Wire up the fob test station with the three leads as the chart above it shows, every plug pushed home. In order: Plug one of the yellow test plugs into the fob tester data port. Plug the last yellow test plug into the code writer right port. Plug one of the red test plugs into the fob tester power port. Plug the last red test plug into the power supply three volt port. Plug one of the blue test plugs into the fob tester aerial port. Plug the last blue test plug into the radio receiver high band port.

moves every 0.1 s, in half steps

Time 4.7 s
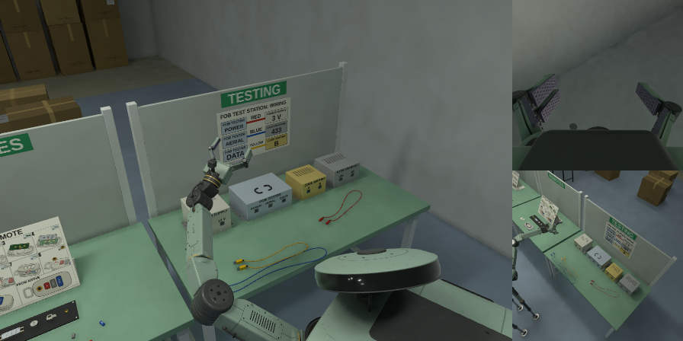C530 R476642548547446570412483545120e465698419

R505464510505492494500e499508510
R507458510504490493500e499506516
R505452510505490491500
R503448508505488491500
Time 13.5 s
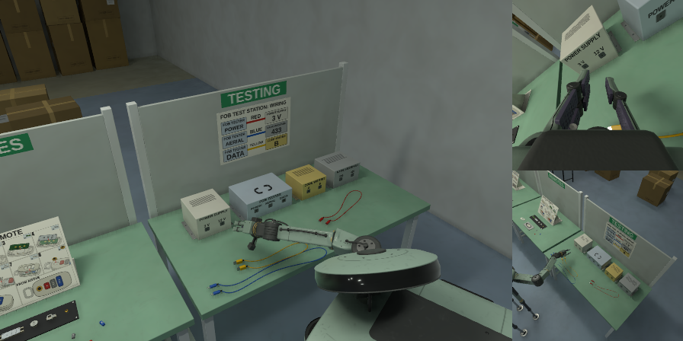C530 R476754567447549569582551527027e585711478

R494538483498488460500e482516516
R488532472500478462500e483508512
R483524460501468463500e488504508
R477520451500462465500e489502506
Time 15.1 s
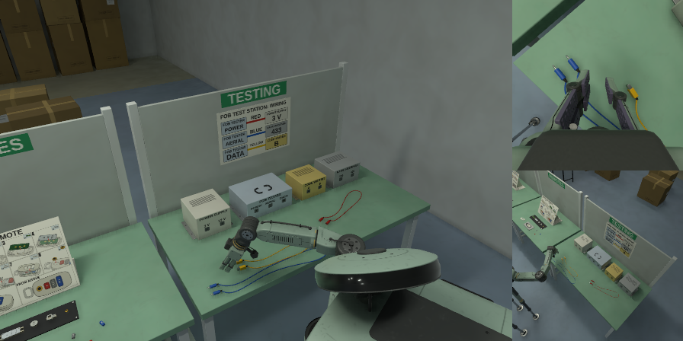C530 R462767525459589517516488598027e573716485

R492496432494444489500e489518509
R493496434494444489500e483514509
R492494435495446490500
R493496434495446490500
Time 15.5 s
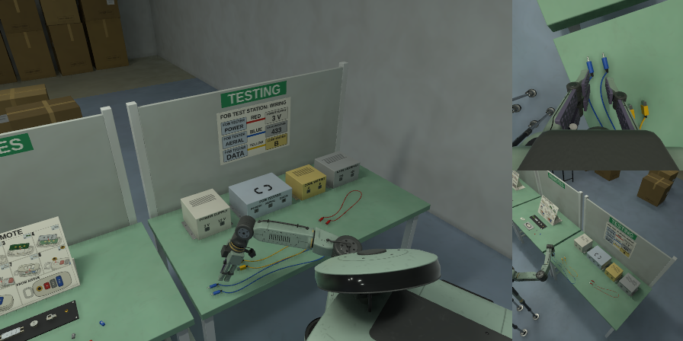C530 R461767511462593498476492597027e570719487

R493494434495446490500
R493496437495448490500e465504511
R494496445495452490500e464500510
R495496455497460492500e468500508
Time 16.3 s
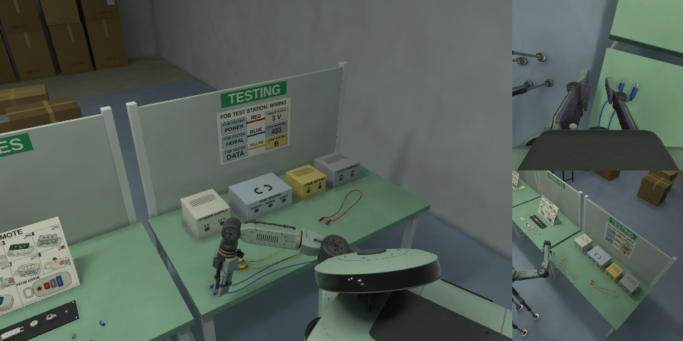C530 R459765493478595478430500571027e560720490

R501500501
hold
B501500499
B507501491
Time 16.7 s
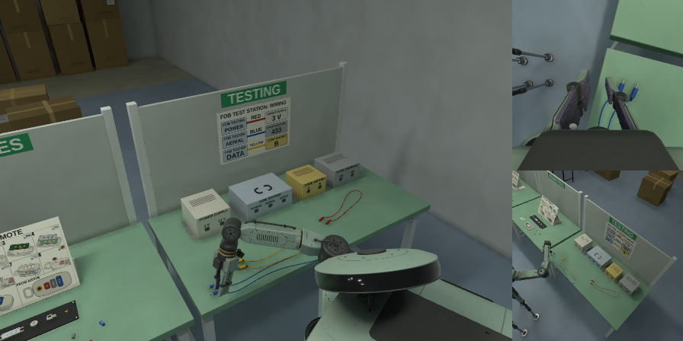C530 R459765493478595478430500571027e560720490

B518503477
B532506459
B543507445
B551508436
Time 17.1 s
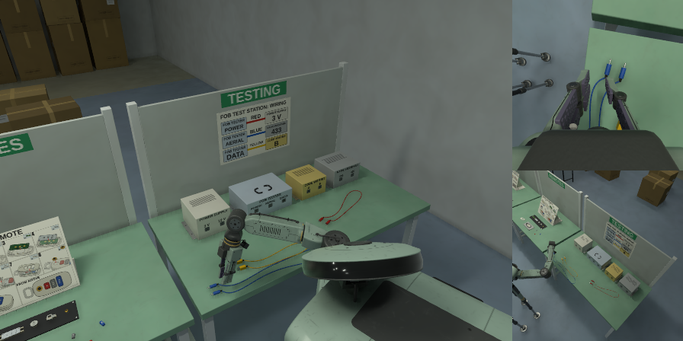C530 R462765511476595481438500578027e563720498

B554507432
B552507433
B548507438
B538506451
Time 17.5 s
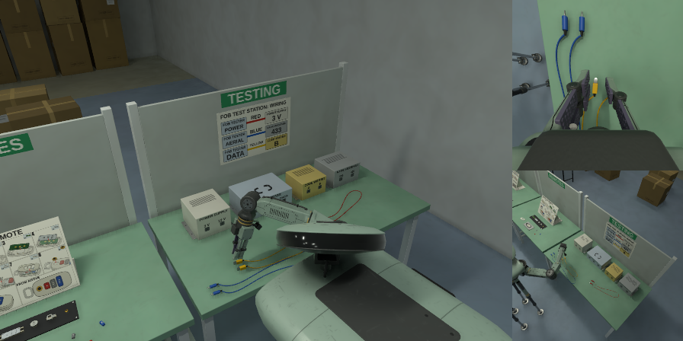C530 R473765544473595485454500589027e569721511

B527504465
B514502482
hold
hold
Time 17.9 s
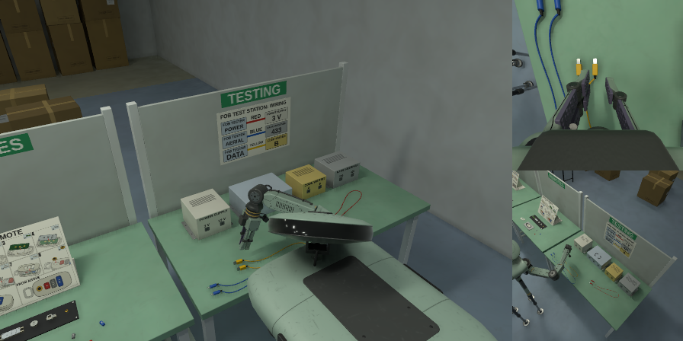C530 R478765555472595487460500591027e572721516

hold
hold
hold
hold
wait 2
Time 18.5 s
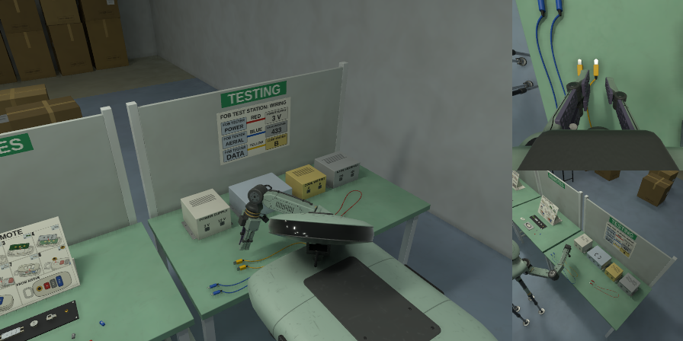C530 R478765554472595487459500591027e572720516

hold
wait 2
R496522496
R494546492
R491566489e504528504
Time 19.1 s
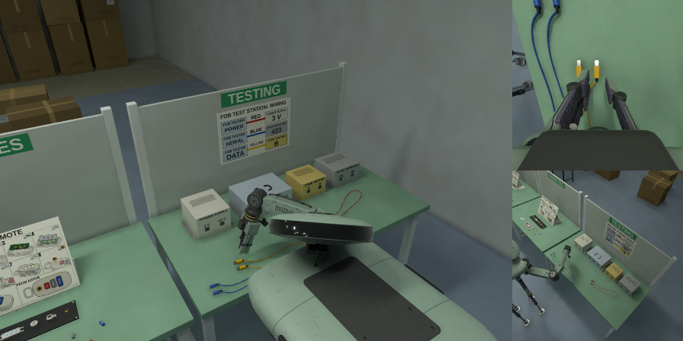C530 R477771553472595487459500591027e572723516

R494568492e506528503
R495562493e502526504
R499550499e504522501
R500534500
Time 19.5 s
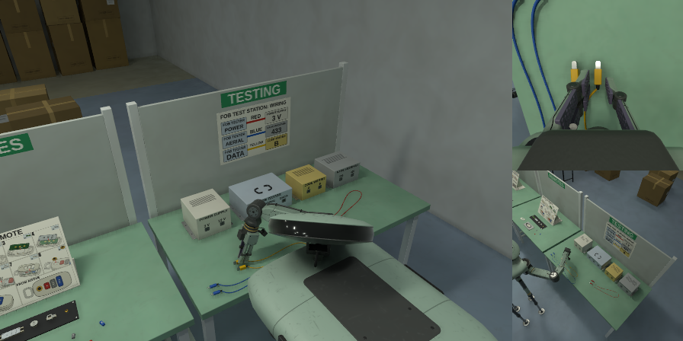C530 R477783552472595487459500591027e573728517

R500518500
hold
R500502500
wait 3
R500502500500500500473
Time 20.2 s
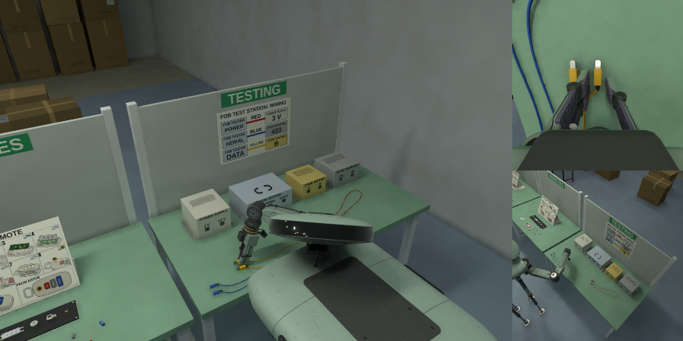C530 R477784552472595487459500591027e573729517

hold
hold
hold
hold
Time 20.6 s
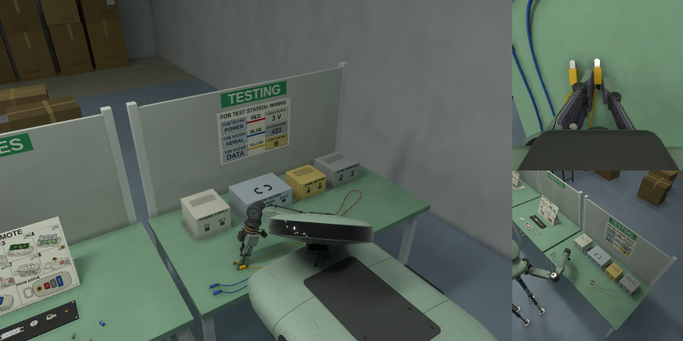C530 R477784552472595487459500591013e573729517

hold
hold
hold
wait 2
R500490500
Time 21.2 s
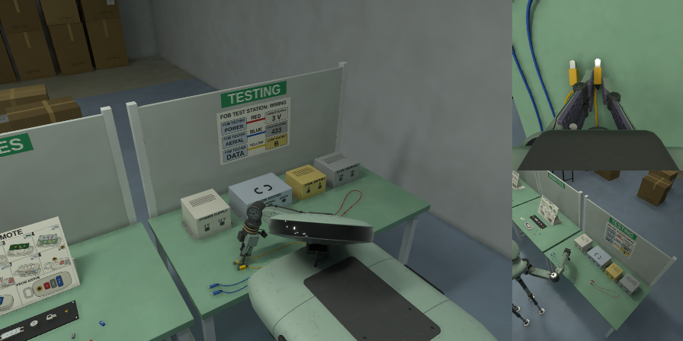C530 R477784552472595487459500591012e573729517

R500478500
R504460504503502500500
R512448514507506498500
R531442534514512494500e511454483
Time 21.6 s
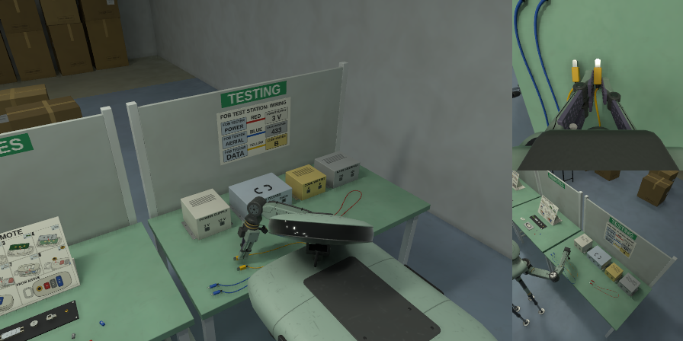C530 R478777554472595490461498592012e574726516

R547442555524516492500e519446474
R561448570534524490500e524442465
R567458575542530487500e527442459
R568472574548534484500e524452462
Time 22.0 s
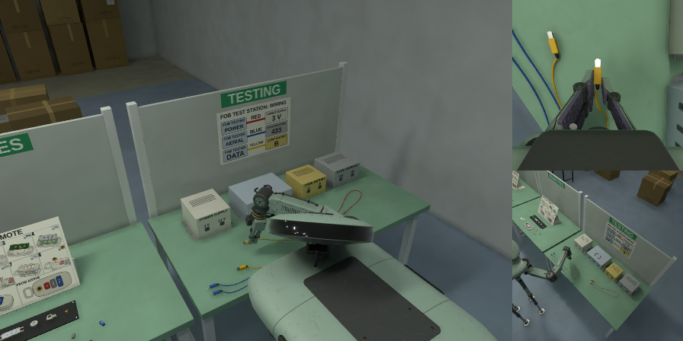C530 R490767567479597516476480595012e578714509

R564484570548534484500e523484475
R559494569550534484500e516496485
R555500564550534484500e510516498
R552502562550536484500e503512503
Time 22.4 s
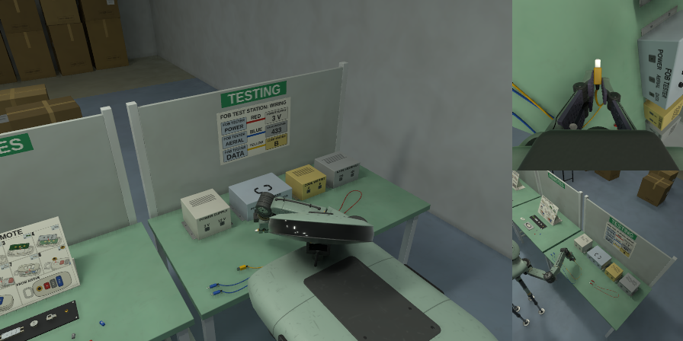C530 R502764581498587550494450586012e582713506

R553506563550538484500e490500507
R551504563549536483500
R551506563548534484500
R552508567550536484500
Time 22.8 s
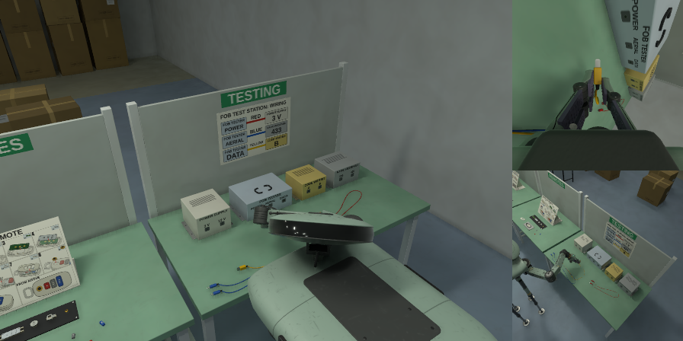C530 R513765594523564574506423564012e579713509

R554510569550536484500
R556514571550536484500
R560518577550534484500e449542546
R566522585549534483500e442552547
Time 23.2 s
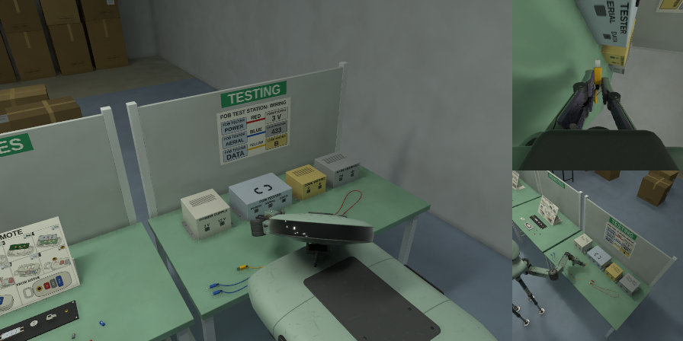C530 R525768609548532582509405531012e570720517

R567524587545532484500e444562543
R558528581536526487500e446568537
R544530571528518490500e450562530
R518534557515510495500e453552524
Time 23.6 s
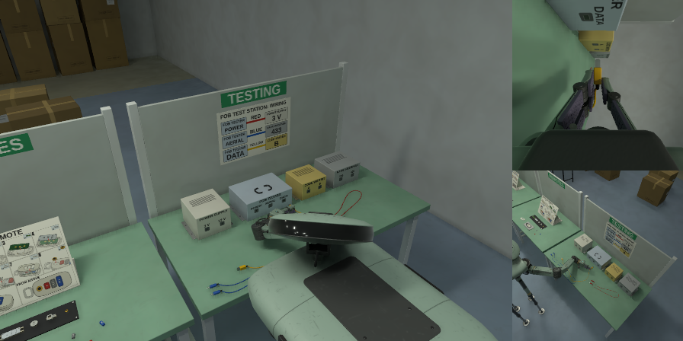C530 R537772626565505576503400504012e559733525

R496536543507504498500e454540520
R487528526e465524514
R489520515e479516508
R495510506e490508505
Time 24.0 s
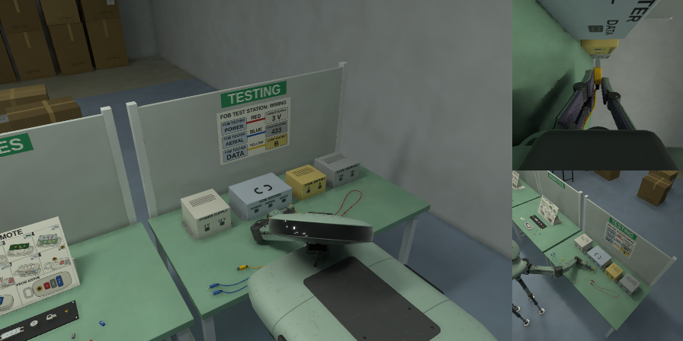C530 R536778633567502574503400500012e552738528

Re499506501
hold
hold
hold
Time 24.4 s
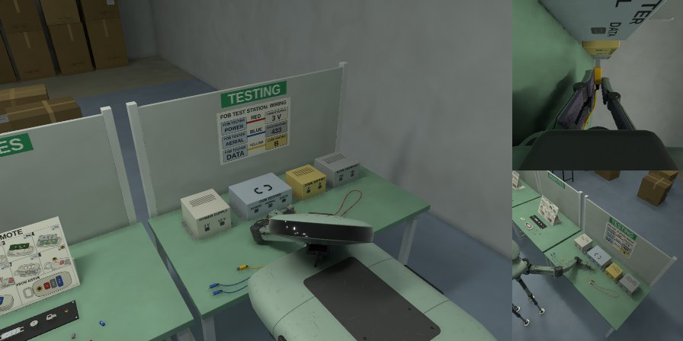C530 R536778633567502574503400501012e552739528

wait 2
R499500501
R497500506
R496500507
R495500509
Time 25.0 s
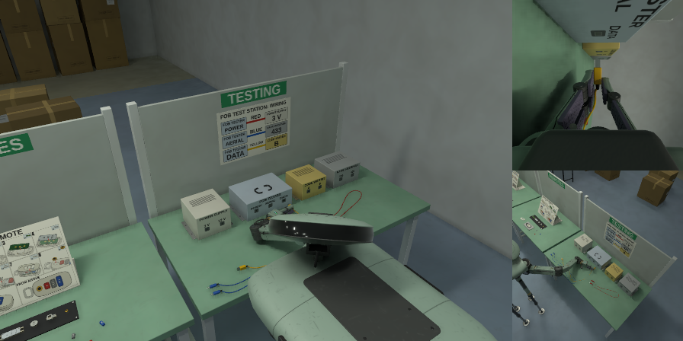C530 R535778634567502574503400501012e551739528

R495500509
R493500510
R493500510
R493500510499500499500
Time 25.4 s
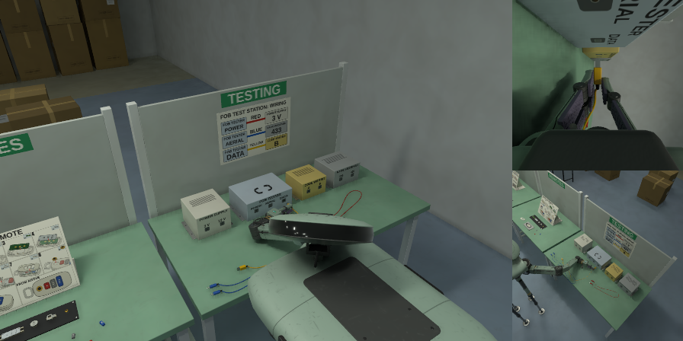C530 R534778636567502574503400501012e549740529

R495500509
R496500510
R493500510
R493500510500498500500
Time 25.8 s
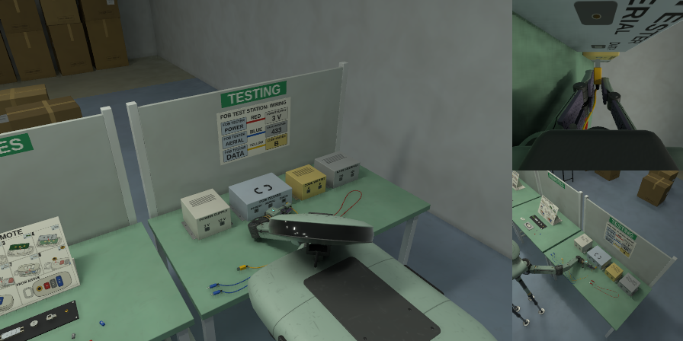C530 R533778638567502574502400501012e547741529

R493500510
R496498510
R493498510
R493500510
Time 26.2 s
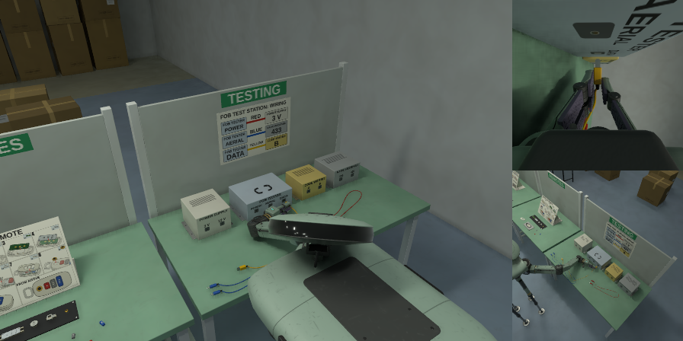C530 R532778640566502575502400501012e545742530

R493502510
R495500509
R495500509
R493500510
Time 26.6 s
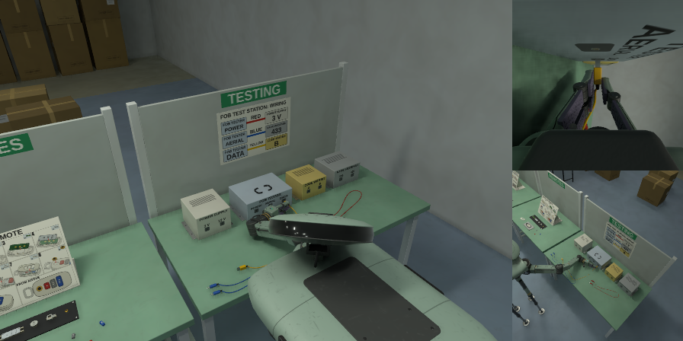C530 R531778642566502575502400501012e542743530

R493500510
R493502510
R493502513
R492502514
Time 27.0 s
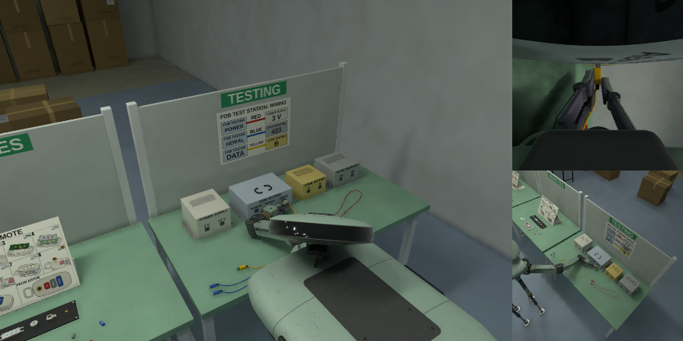C530 R530778644567502574502400501012e540744531

R491500516
R489500517
R488500519
R489502517
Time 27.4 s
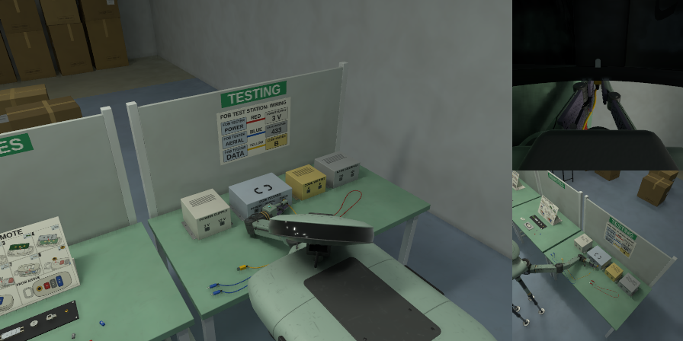C530 R529778645568502573502400501012e537745531

R500502500500498500500
hold
hold
hold
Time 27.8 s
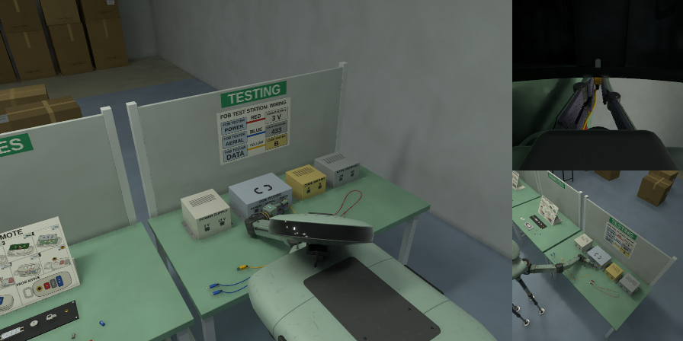C530 R529778645567502574502400501012e538745531

hold
hold
R499500501499496501500
hold
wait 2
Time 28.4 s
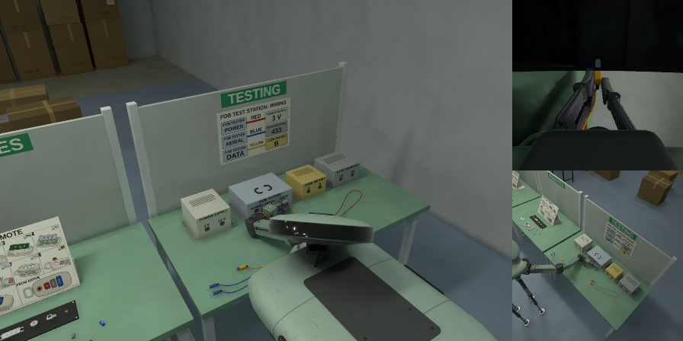C530 R529778645566503575502400502012e539745531

R497502500500500500515
hold
hold
hold
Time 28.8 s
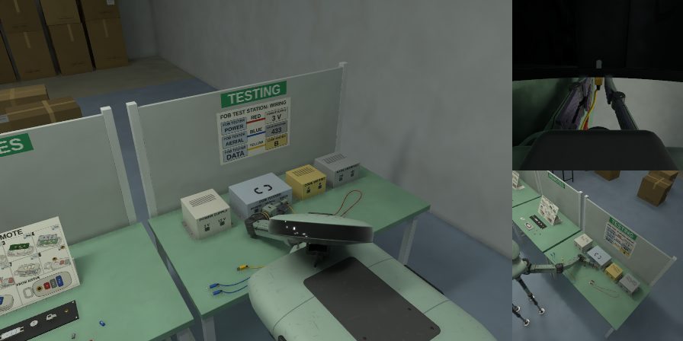C530 R529778645566503575502400502027e538745531

R501498501
R501498501
hold
hold
R495500490
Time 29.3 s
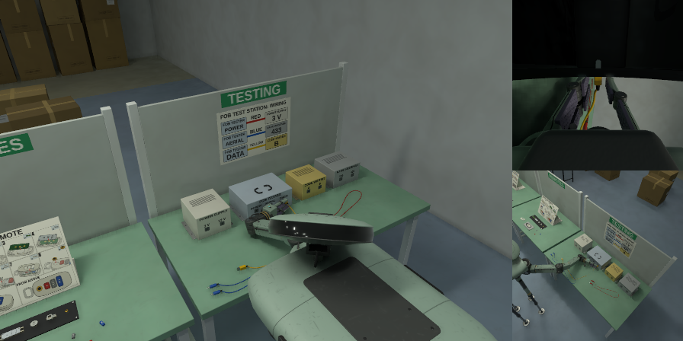C530 R529778645566503575502400502027e539745531

R489498479
R483490465
R481478455
R485458443499500499500
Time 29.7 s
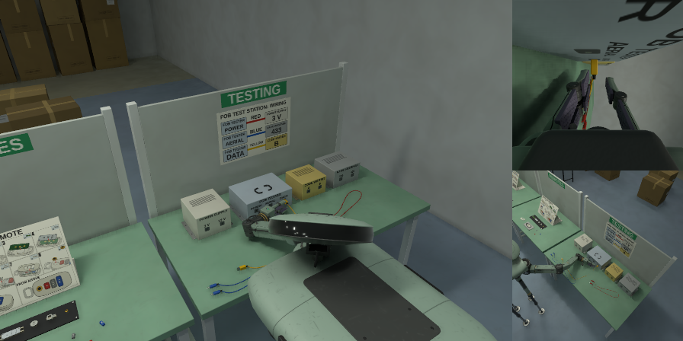C530 R525775637566503575502400502027e542742530

R487444431494496500500e550440487
R478452412482488505500e568426476
R463474395468478511500e577428467
R455488393458472513500
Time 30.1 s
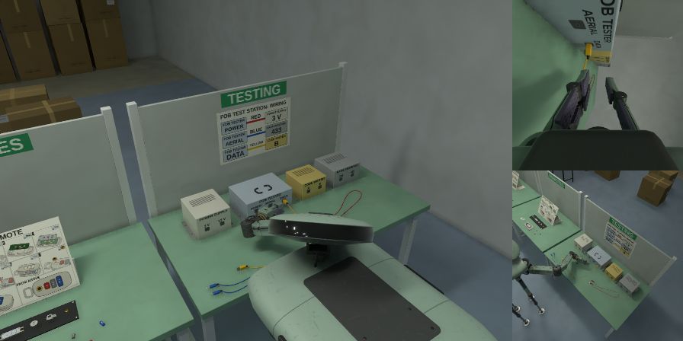C530 R520767618556518581506402518027e556728526

R456492397454468514500
R460494405451466515500
R463494414450466516500e566462452
R463494419450466516500e555468455
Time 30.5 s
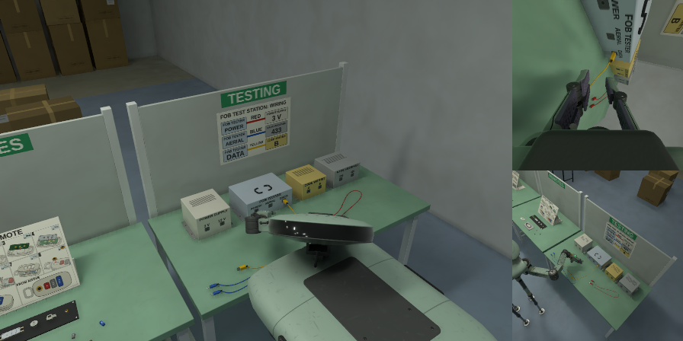C530 R511766599533551580507414551027e571719516

R463494422450466516500
R465496426450464516500
R466496425447464516500
R467496426448464515500
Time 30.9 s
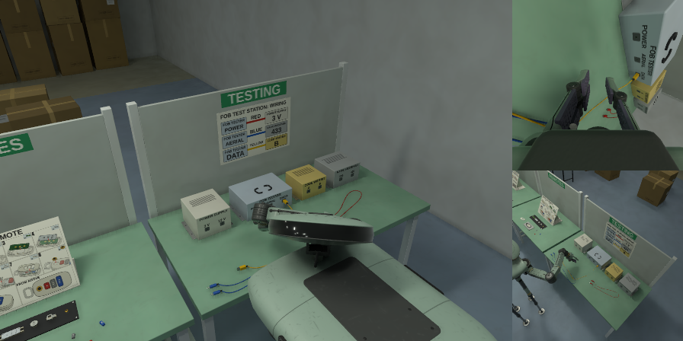C530 R504764583508578562499438578027e581717508

R465496429450464516500
R462496426448464518500e513518495
R462498424448464518500
R460498422450464516500
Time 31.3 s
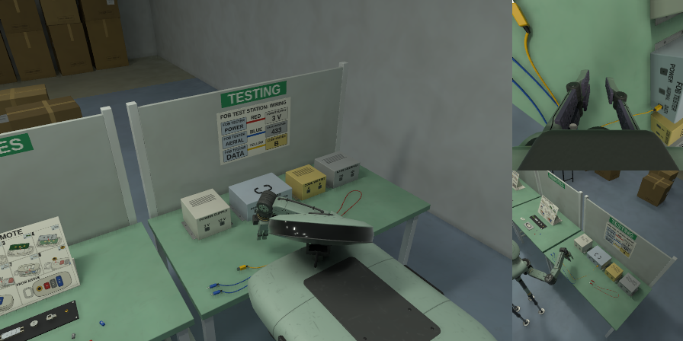C530 R497764568486594530482467593027e584720507

R457500417450464516500
R457500420457468514500e488532519
R459502424462474511500e485526519
R465502432469480510500e485520516
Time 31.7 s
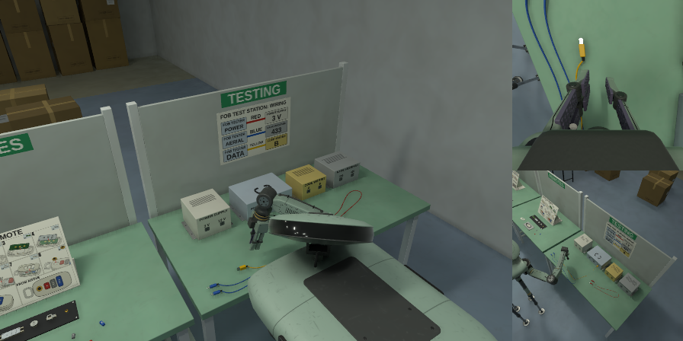C530 R489764552475597499464492593027e582727511

R471502446476484508500
R480502463483488506500
R488502478489494503500
hold
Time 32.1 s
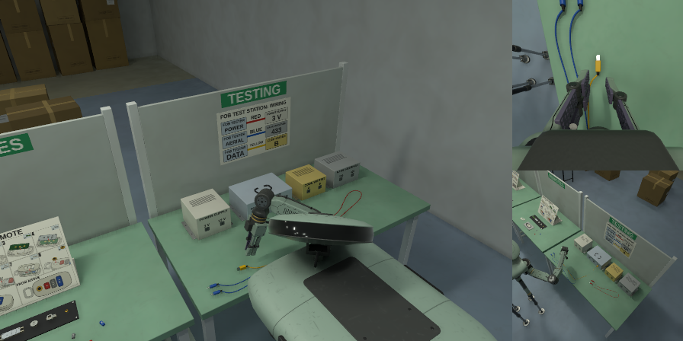C530 R485764545472595487458500591027e580730513

hold
R500500500
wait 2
R491522497
R483546495
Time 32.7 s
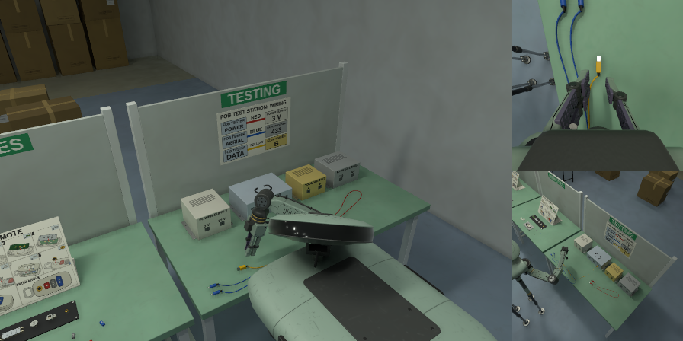C530 R485766545472595487458500591027e579731513

R480566492e499524504
R483572495503502500500
R490564496
R496550499500500500500
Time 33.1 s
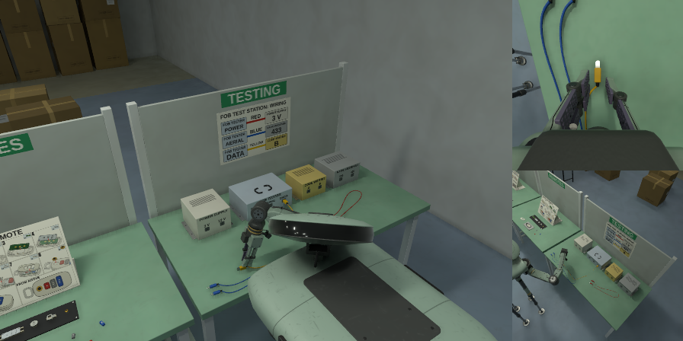C530 R481780543472595488459500591027e579737514

R500532500
R500518500
hold
R500502500
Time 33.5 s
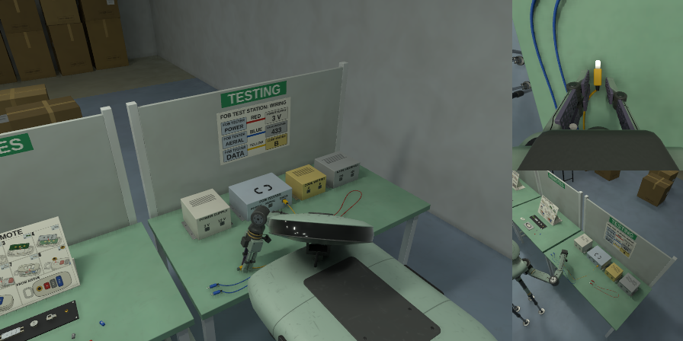C530 R481784543472595487458500591027e579740514

hold
hold
hold
R500502500500500500473
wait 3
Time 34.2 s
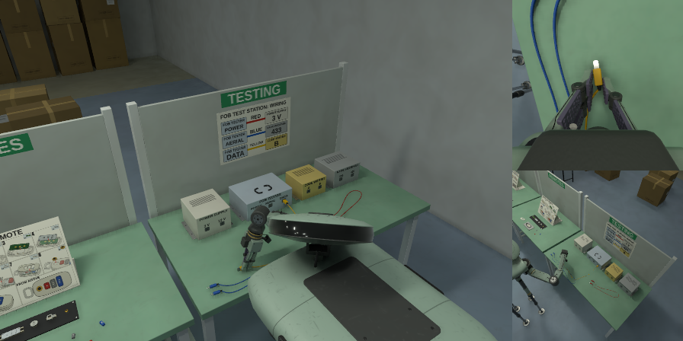C530 R481784543472595487458500591014e579740514

hold
R500500500
hold
hold
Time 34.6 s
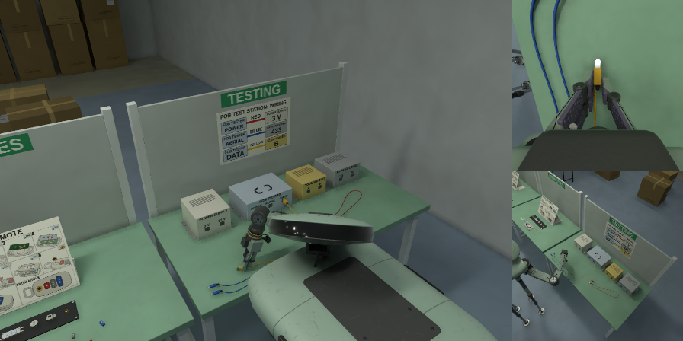C530 R481784543472595487458500591012e579740514

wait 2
R500490500
R501478501
R504462504503502500500e503476497
R512452511504504498500e505466494
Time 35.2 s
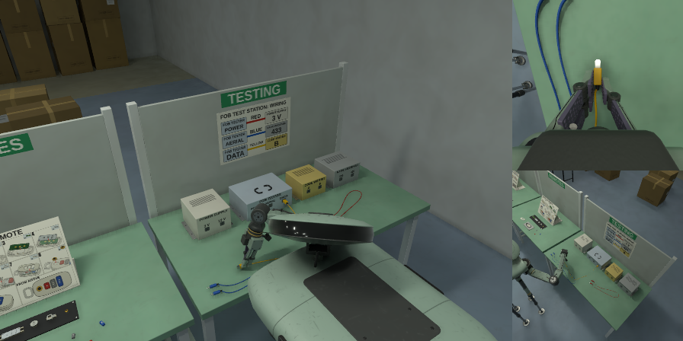C530 R481780544472595488459499591012e579738514

R534448528510508498500e514462485
R556448549515512495500e526462475
R576452565527518492500e535462465
R585456573532524489500e539458457
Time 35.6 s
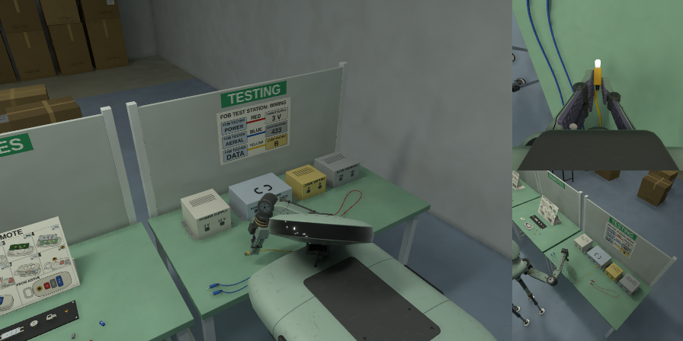C530 R492770553475597502467490594012e584730509

R588468576539528487500e541462453
R591478579543530486500e539468452
R588488576546532486500e536480455
R585496573546534486500e530480459
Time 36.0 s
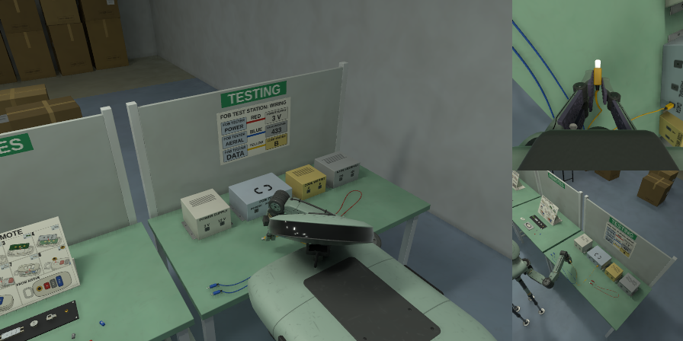C530 R510764569488593533484465592012e592724500

R582500570548534484500
R578504569548534484500
R576504568549534485500
R576506571549534485500
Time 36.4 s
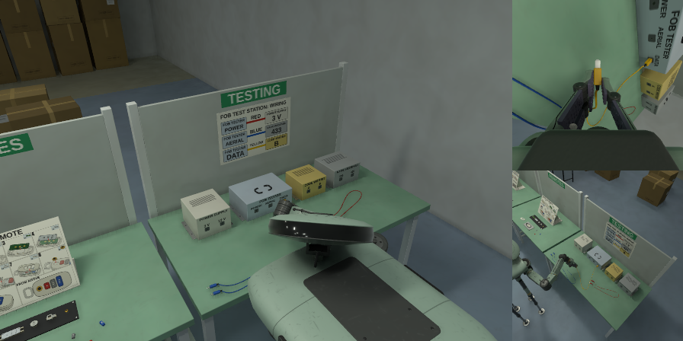C530 R527765583509577563500437578012e596722494

R576506571549534485500e500508503
R576508574548534484500
R578506575548534484500
R579508576548534484500
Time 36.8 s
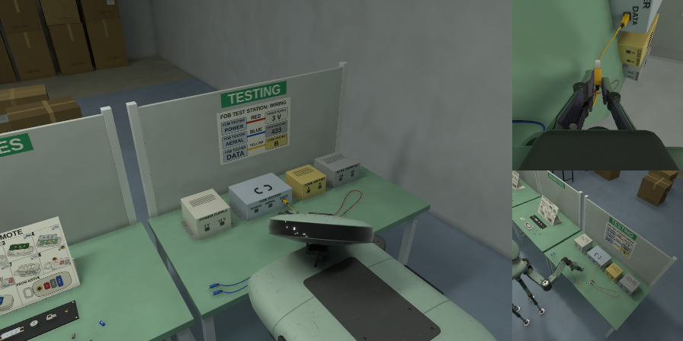C530 R543766598533551579508415552012e595726497

R582508579546532486500e479540535
R585506582546530486500e472540539
R585502582542528487500
R578500578535524489500
